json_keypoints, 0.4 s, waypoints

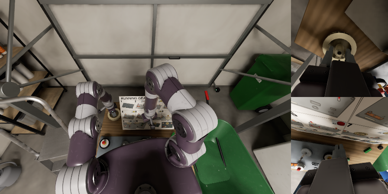R 313 -122 135, 0 0 -100, 13 -99 0, 2. L 507 139 39, 0 1 -100, -97 -25 0, 41. Base. Camera 14 -18 896, 56 -15 -82, -25 -97 0
{"right": {"points": [312.7, -122.2, 255.2, 311.6, -111.2, 135.2, 314.4, -132.9, 135.2]}, "left": {"points": [506.9, 138.5, 158.5, 477.8, 131.6, 38.4, 536.5, 146.8, 38.6]}, "base": [0.0, 0.0, 0.000]}

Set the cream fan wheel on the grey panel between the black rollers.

{"right": {"points": [312.2, -122.2, 255.2, 310.8, -109.2, 135.3, 314.1, -134.9, 135.2]}, "left": {"points": [506.6, 138.5, 158.8, 497.1, 136.7, 38.7, 516.5, 141.7, 38.8]}}
